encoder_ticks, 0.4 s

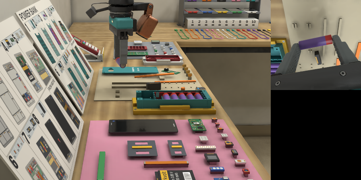R joints 21 27 66 0 86 133, 870 -311 930, 0 0 -100, 44 -90 0, 64. Camera 606 818 1208, 18 -93 -31, -98 -19 1
2288,2357,2804,2050,3025,3561,64

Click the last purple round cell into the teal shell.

2254,2230,3008,2049,2951,3688,54
